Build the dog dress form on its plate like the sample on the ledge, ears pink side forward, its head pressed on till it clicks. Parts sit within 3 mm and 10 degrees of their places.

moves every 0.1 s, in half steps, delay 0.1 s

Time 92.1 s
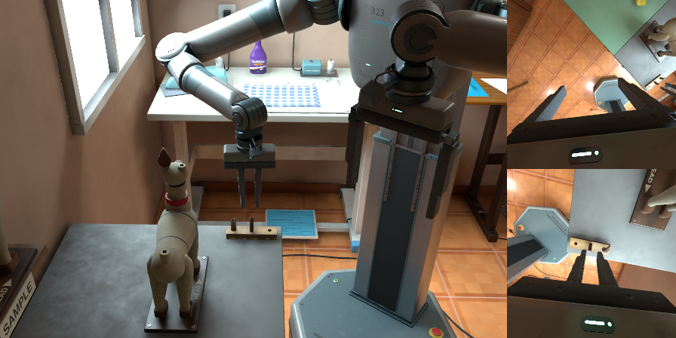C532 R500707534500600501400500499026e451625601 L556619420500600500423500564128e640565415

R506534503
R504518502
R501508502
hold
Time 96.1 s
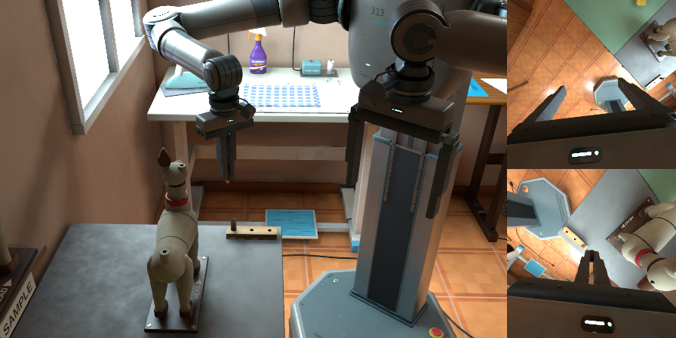C532 R483668519501600500422501437009e443599594 L556619420500600500423500564128e640565415

R446410450498436501500
R445414448498434501500
R444418446501434502500
R443424447501432502500
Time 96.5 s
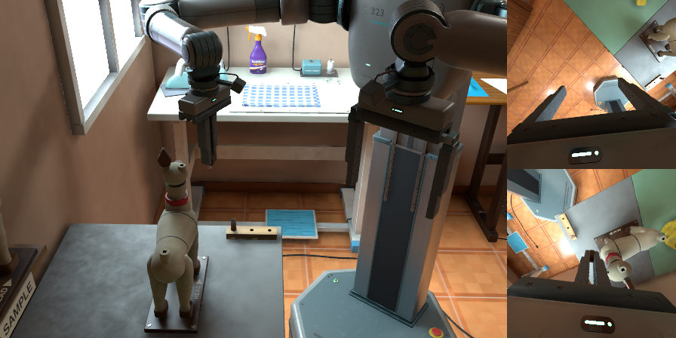C532 R473653510501600500453500412009e442591589 L556619420500600500423500564128e640565415

R445432448499434503500
R447444452498438501500
R458468462498450501500
R468486472500462500500
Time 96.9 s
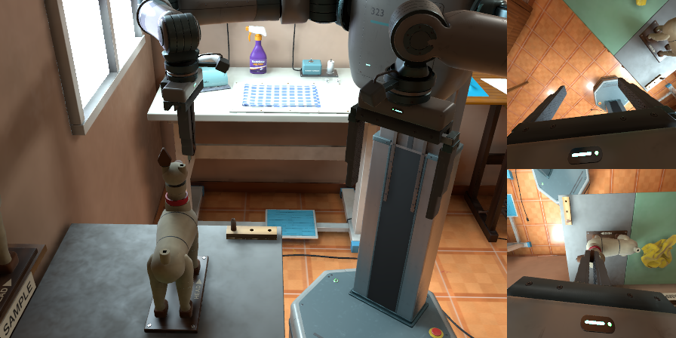C532 R464643501501600500488500401009e443586583 L556619420500600500423500564128e640565415

R483502487500478500500
R494508494
R500508500498496501500
hold
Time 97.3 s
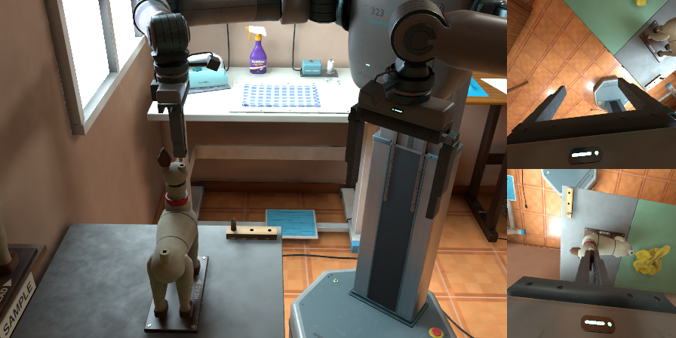C532 R461644499501600500498500400009e443586582 L556619420500600500423500564128e640565415

hold
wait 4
R503500501
R504502500501500502500
R504506500
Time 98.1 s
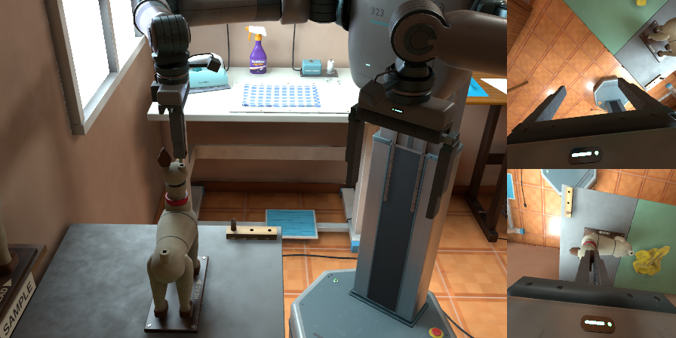C532 R461645499501600500498500400009e443587582 L556619420500600500423500564128e640565415

R503508501
R504510502
R502512503
R502512503
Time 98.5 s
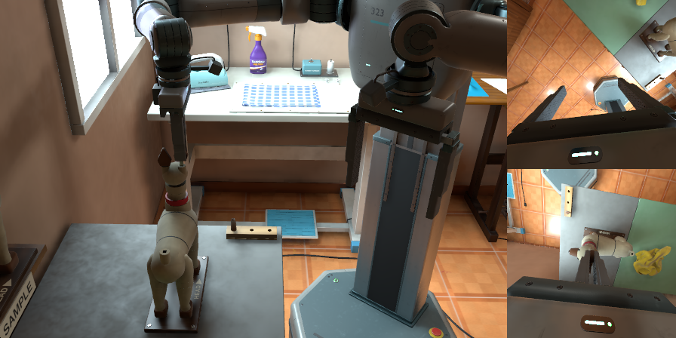C532 R462647498500600500498500400009e443587581 L556619420500600500423500564128e640565415

R501512502
R503512501
R503512501
R501508502
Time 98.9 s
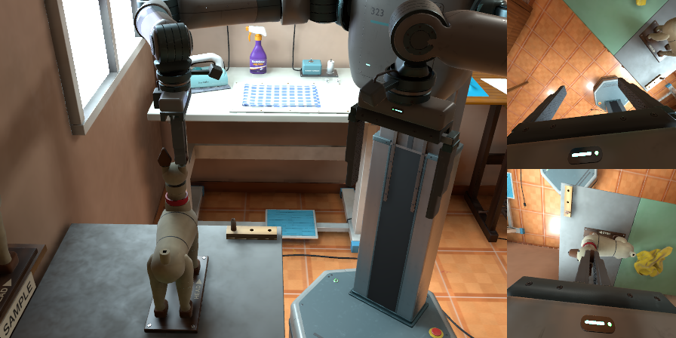C532 R462649498500600500498500400009e443589581 L556619420500600500423500564128e640565415

R501504502
hold
hold
R501498502
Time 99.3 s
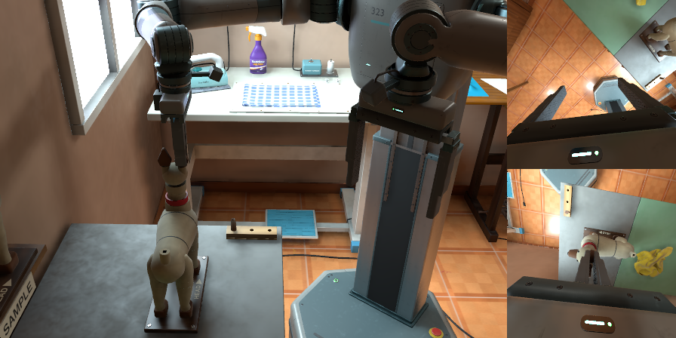C532 R462649498500600500498500400009e443589581 L556619420500600500423500564128e640565415

hold
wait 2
R501498502500500500512
hold
hold
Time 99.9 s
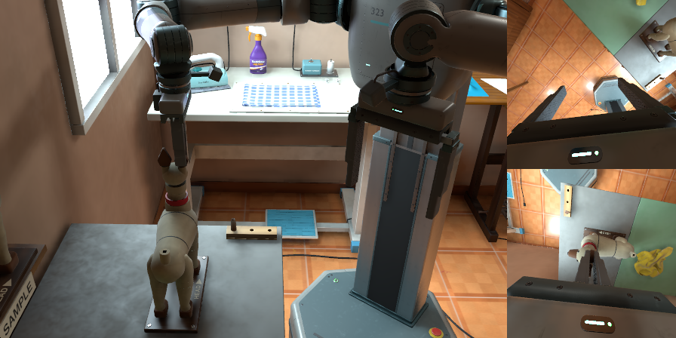C532 R462649498500600500498500400020e443589581 L556619420500600500423500564128e640565415

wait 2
R503490501
R504478502
R505446504498504501500
R507416508500508500500
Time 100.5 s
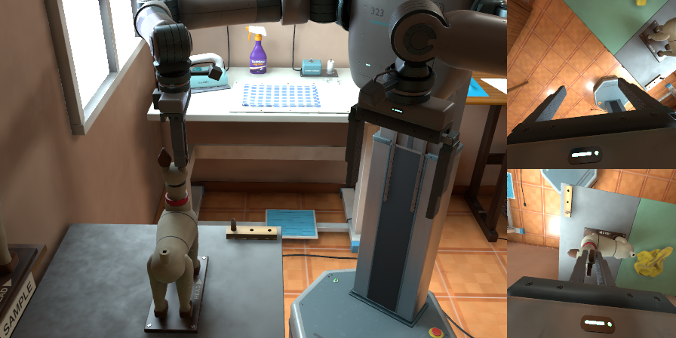C532 R462647498500600500498500400021e443587581 L556619420500600500423500564128e640565415

R514408520500522500500
R525428532500538500511
R534472548500554500500
R540514555500564500500
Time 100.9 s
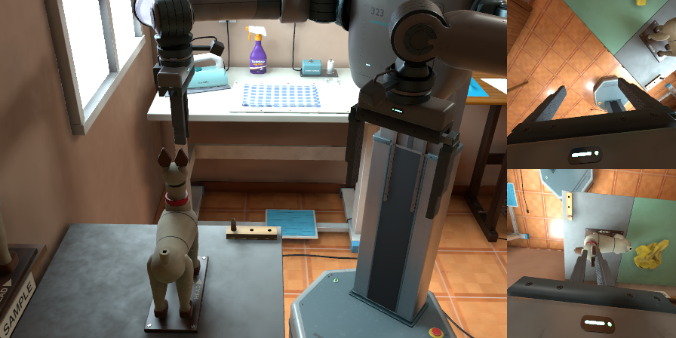C532 R464634502500600500483500401032e443582584 L556619420500600500423500564128e640565415

R541550560500570500500
R542570559502570499500
R540582555502566499500e498536540
R539590554502564499500
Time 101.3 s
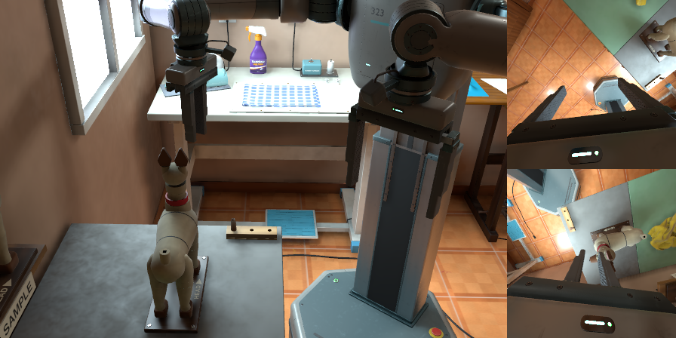C532 R471642512499600500445500417032e442587592 L556619420500600500423500564128e640565415

R538596552500560500500
R537598550499560498500
R536602548499556498500
R534606548500556500500
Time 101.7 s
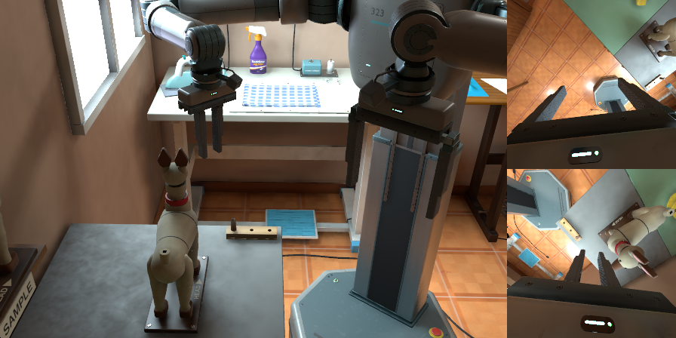C532 R477659520500600500418500442032e443595598 L556619420500600500423500564128e640565415

R533610546500552500500
R531612542500552500500e510556526
R530616541500548500500e513556523
R529618539500546500500
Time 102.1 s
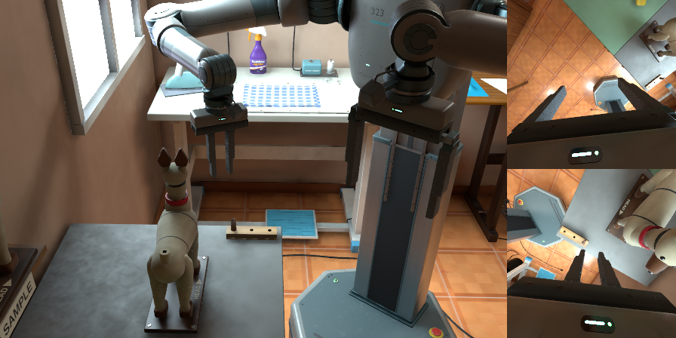C532 R483679528500600501404500471032e444605603 L556619420500600500423500564128e640565415

R527618535498540501500
R521614529498532501500
R516596521498522501500
R510572513500514500500
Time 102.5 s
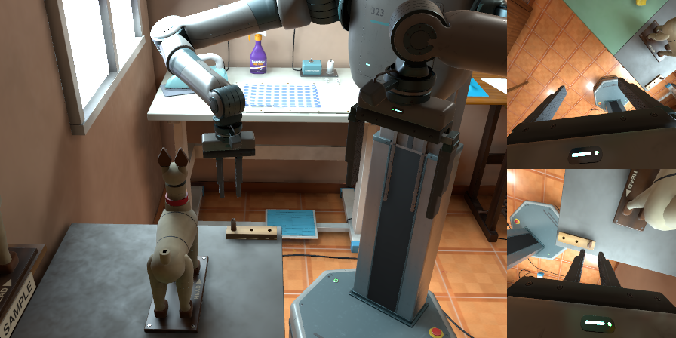C532 R487700534500600500400500494032e448616607 L556619420500600500423500564128e640565415

R506546506
R504528502
R503514501
R501504502498500501500
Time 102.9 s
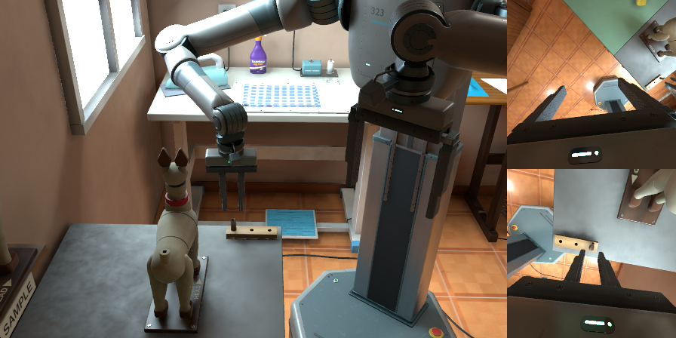C532 R488708535500600501400500499032e449619607 L556619420500600500423500564128e640565415

hold
R501498502
hold
hold
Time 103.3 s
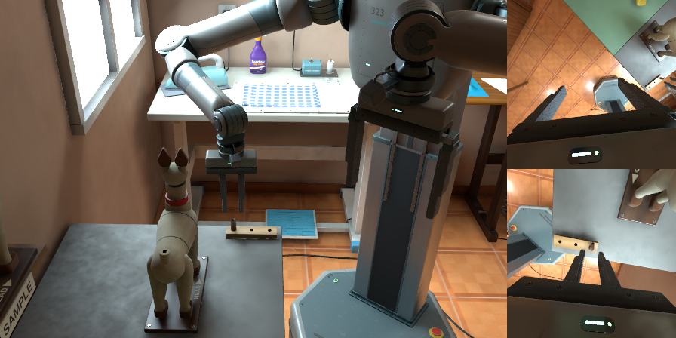C532 R488709535500600500400500499032e449620607 L556619420500600500423500564128e640565415

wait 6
R503506501
R503518501
R503538501
R503554501e507522489
R501562502e509526488
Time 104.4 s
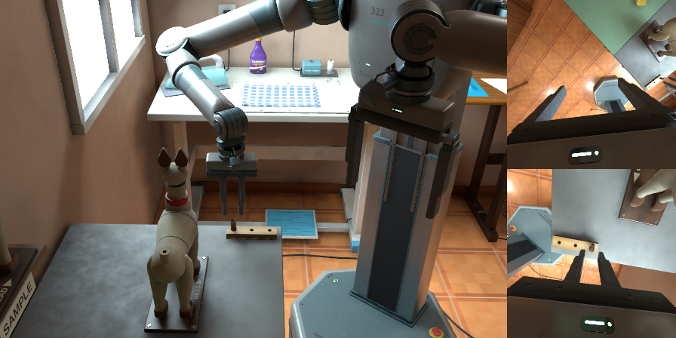C532 R488712535500600500400500499032e450621607 L556619420500600500423500564128e640565415

R501560502e509524488
R501546502
R503530501
R501514502
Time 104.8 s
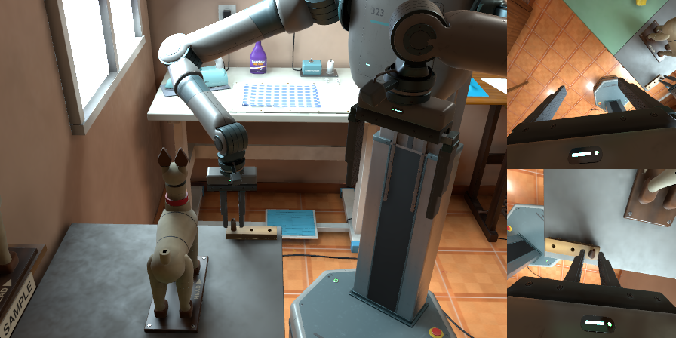C532 R488723535500600500400500499032e451626605 L556619420500600500423500564128e640565415

R501506502
hold
hold
R501498502500502500476
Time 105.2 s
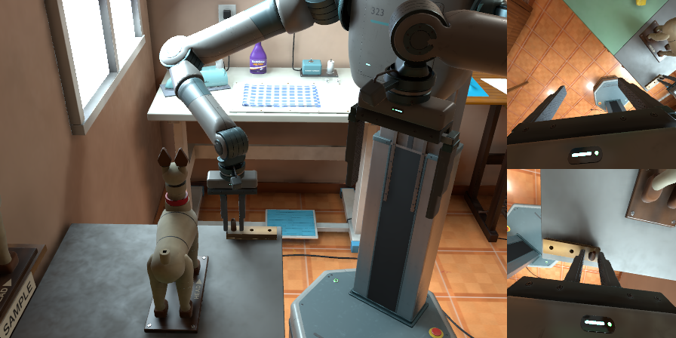C532 R488725535500600500400500498032e452626605 L556619420500600500423500564128e640565415

hold
hold
hold
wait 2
R503484501
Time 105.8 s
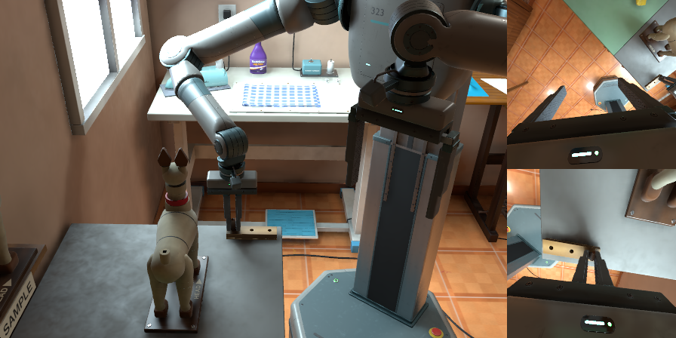C532 R488725535500600500400500499014e452626605 L556619420500600500423500564128e640565415

R503464501
R502430499
R505402493
R512384468
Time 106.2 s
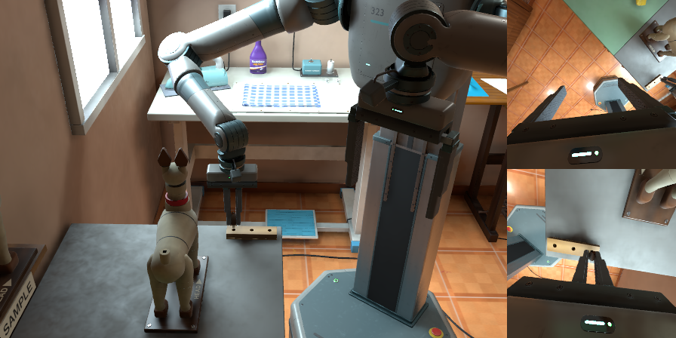C532 R488715534500600500400500499014e450622606 L556619420500600500423500564128e640565415

R522382442e482462436
R527392414
R530404394
R524416381
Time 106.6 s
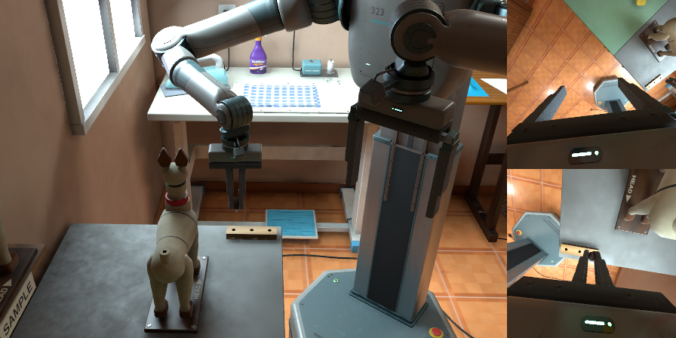C532 R492696521500600500400500499014e448617593 L556619420500600500423500564128e640565415

R516424374500502500500
R505430371
R492436369
R476440369498502501500
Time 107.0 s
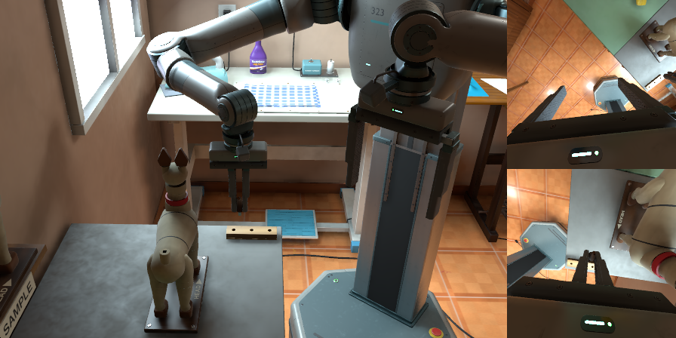C532 R493683499500600501400500500014e449613572 L556619420500600500423500564128e640565415

R459446371
R440452378498502501500e522462412
R423458385
R408464394498502501500
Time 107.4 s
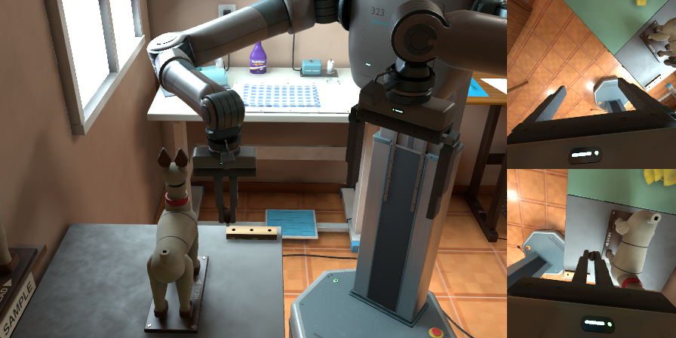C532 R484675476501600501400501501014e453607556 L556619420500600500423500564128e640565415

R398470404
R389478418
R393486432498502504500
R411494452
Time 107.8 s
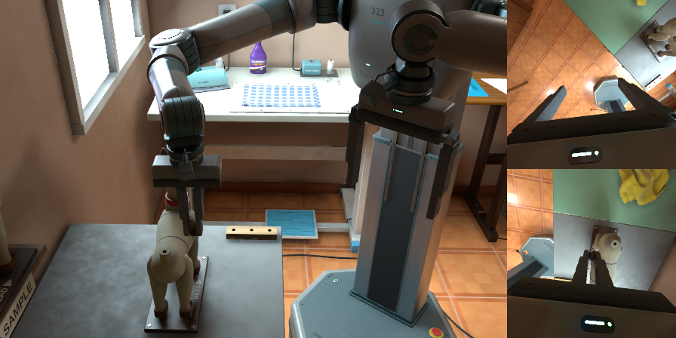C532 R466671460501600501400501502014e457602545 L556619420500600500423500564128e640564415

R434500468
R458504482
R477506492
hold
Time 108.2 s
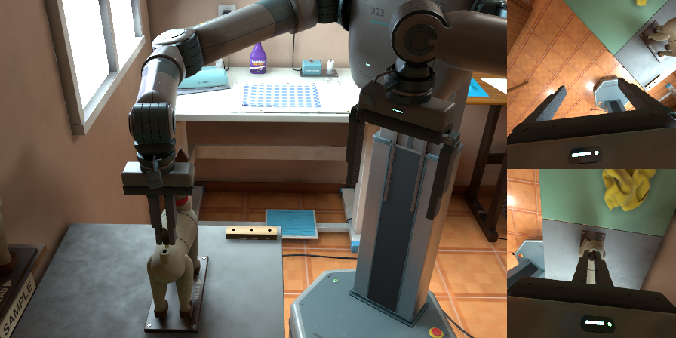C532 R457671456500600500400500503014e459601541 L556619420500600500423500564128e641564415

hold
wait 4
R500500504
hold
hold
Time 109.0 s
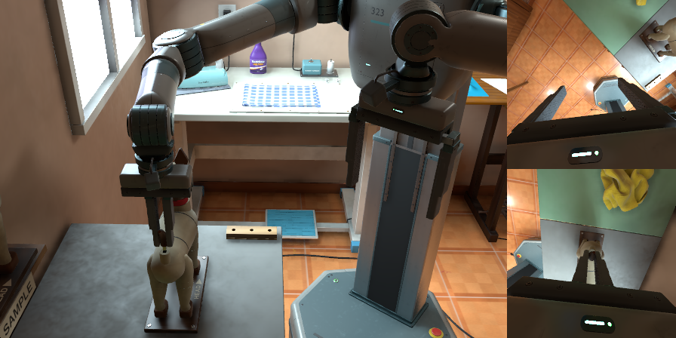C532 R456672456499600500400499503014e459601541 L556619420500600500423500564128e641564415

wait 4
R499498503
R500500504
R500504504
R500508504
R500510504
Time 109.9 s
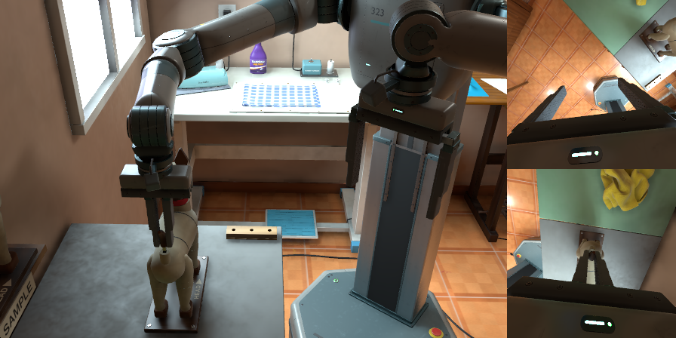C532 R456673456499600500400499503014e459602542 L556619420500600500423500564128e641564415

R501510502
R501512502
R501512502
R502514503
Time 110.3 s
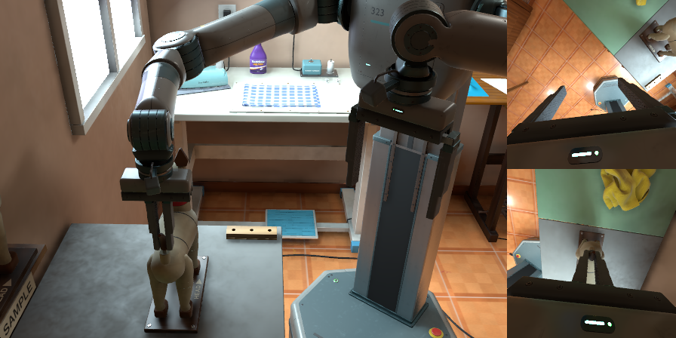C532 R456675456499600500400499503014e460603541 L556619420500600500423500564128e641564415

R502512503
hold
hold
hold
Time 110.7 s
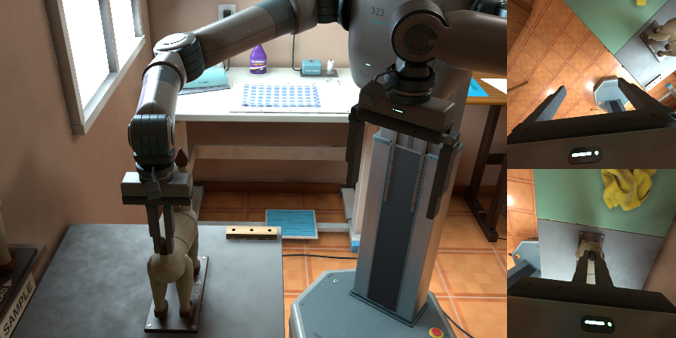C532 R456677456499600500400499503014e460603541 L556619420500600500423500564128e641564415

hold
R502502503500498500513
hold
R501500502
hold
R499490503
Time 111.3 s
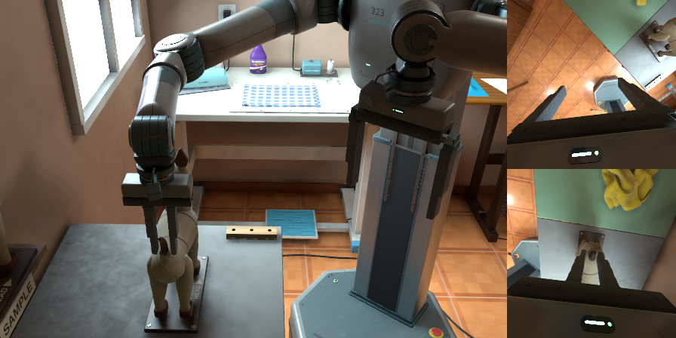C532 R456677456499600500400499502027e460604542 L556619420500600500423500564128e641565415

R500478504
R502456503
R506428503
R524410505
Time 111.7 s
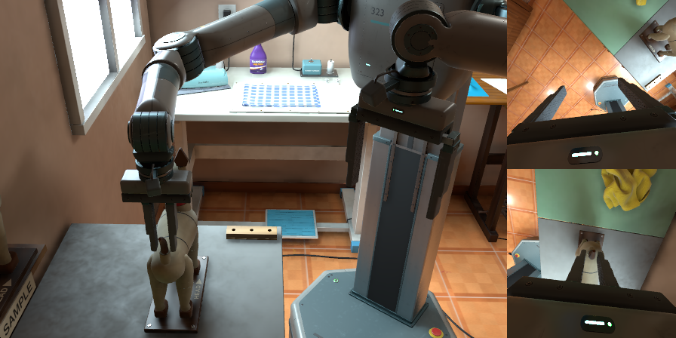C532 R456673456499600500400499502027e459601542 L556619420500600500423500564128e641564415

R553406512
R589424519
R615450525
R626480528
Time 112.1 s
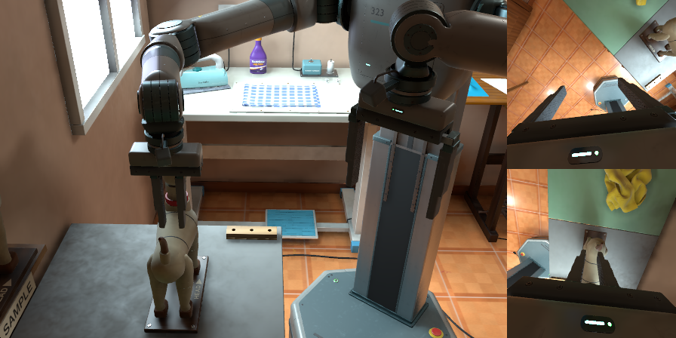C532 R466658458499600500400499502027e457595543 L556619420500600500423500564128e641564415

R622502525
R602516523
R576524517
R548524512
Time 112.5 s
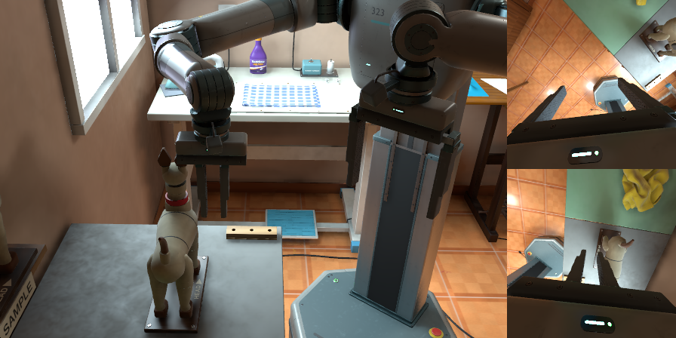C532 R486658462499600500400499502027e458597542 L557619420500600500423500564128e640565415

R525520507
R509512504
hold
R502500503
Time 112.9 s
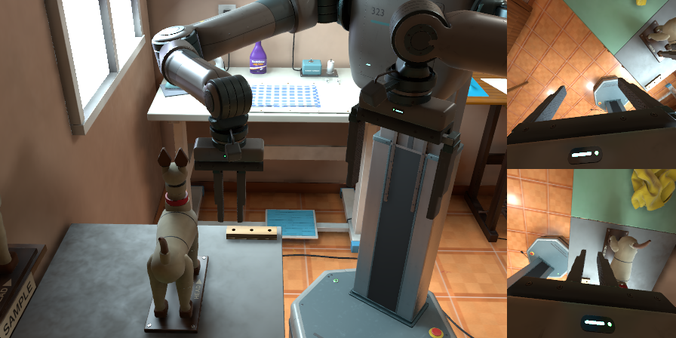C532 R490662462499600500400499502027e459599541 L556619420500600500423500564128e640565415

hold
hold
hold
hold
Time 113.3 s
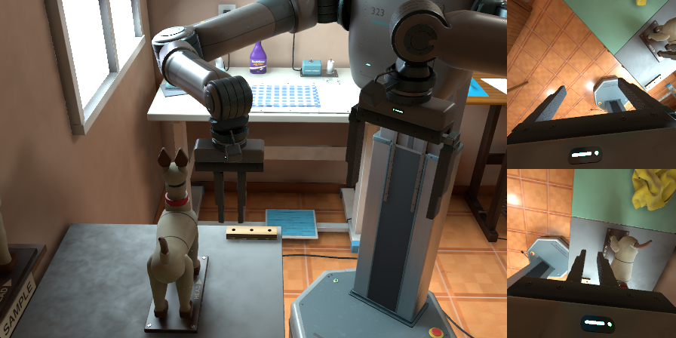C532 R490662462499600500400499502027e459599541 L556619420500600500423500564128e640565415

hold
hold
hold
hold
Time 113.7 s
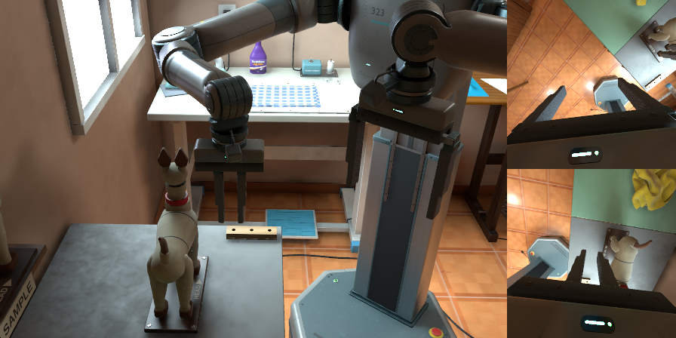C532 R490662462499600500400499502027e459599541 L556619420500600500423500564128e641565415

done
